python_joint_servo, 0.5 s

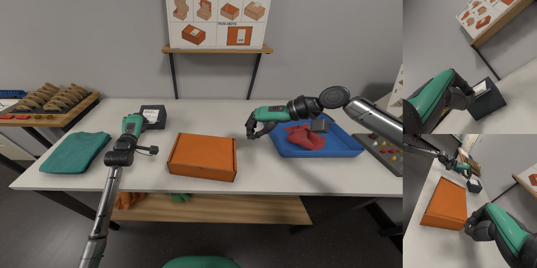R joints 54 66 -40 113 97 -60 -27, 493 -178 143, 7 15 -99, 47 87 17, 0, tips 15 44 124, 21 54 125, 4 50 125, -13 51 122, -27 53 109. L joints 10 6 3 108 4 -18 2, 630 248 93, 81 2 -59, -59 -1 -81, 0, tips 15 -40 124, 20 -50 125, 4 -52 124, -12 -48 122, -28 -49 110. Torso joints 217. Base. Head 0 35. Camera 160 0 471, 72 0 -69, 0 -100 0
right.servo_j([0.942, 1.147, -0.705, 1.967, 1.693, -1.052, -0.465])
right.gripper.move(0.000)
right.move_thumb(0.015, 0.044, 0.124)
right.move_index(0.021, 0.054, 0.125)
right.move_middle(0.004, 0.050, 0.125)
right.move_ring(-0.013, 0.051, 0.122)
right.move_little(-0.027, 0.053, 0.109)
left.servo_j([0.174, 0.098, 0.044, 1.889, 0.063, -0.316, 0.038])
left.gripper.move(0.000)
left.move_thumb(0.015, -0.040, 0.124)
left.move_index(0.020, -0.050, 0.125)
left.move_middle(0.004, -0.052, 0.124)
left.move_ring(-0.012, -0.048, 0.122)
left.move_little(-0.028, -0.049, 0.110)
torso.move(0.217)
base.move(0.000, 0.000, 0.000)
head.move(0.001, 0.603)

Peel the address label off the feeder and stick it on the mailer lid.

right.servo_j([0.941, 1.150, -0.704, 1.970, 1.694, -1.050, -0.466])
right.move_thumb(0.016, 0.047, 0.123)
right.move_index(0.021, 0.051, 0.124)
right.move_middle(0.004, 0.049, 0.124)
left.servo_j([0.021, 0.236, 0.039, 2.325, -0.037, -0.612, 0.271])
left.move_thumb(0.017, -0.059, 0.116)
left.move_index(0.020, -0.040, 0.121)
left.move_middle(0.004, -0.048, 0.122)
left.move_ring(-0.012, -0.047, 0.120)
base.move(-0.001, 0.000, 0.001)
head.move(0.000, 0.602)
